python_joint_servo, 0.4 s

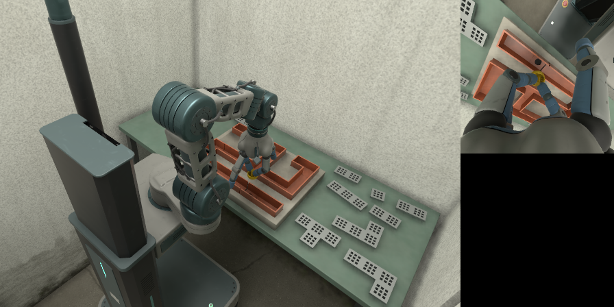R joints 104 -102 -18 135 1 60 -82, 257 -170 156, 5 -1 -100, 17 99 0, 7, tips 0 -12 156, 98 0 156, 0 13 156, -97 0 156. Torso joints 542. Base. Camera -384 -527 857, 61 43 -66, 62 -78 6
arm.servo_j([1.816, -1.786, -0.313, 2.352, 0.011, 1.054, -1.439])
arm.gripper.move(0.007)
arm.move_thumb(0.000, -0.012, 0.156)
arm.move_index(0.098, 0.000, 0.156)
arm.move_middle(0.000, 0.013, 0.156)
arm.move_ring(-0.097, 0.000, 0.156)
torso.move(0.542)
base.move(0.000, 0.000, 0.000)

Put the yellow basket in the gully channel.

arm.servo_j([1.812, -1.782, -0.316, 2.353, 0.010, 1.054, -1.438])
arm.gripper.move(0.000)
arm.move_thumb(0.000, -0.004, 0.152)
arm.move_middle(0.000, -0.001, 0.149)
torso.move(0.498)
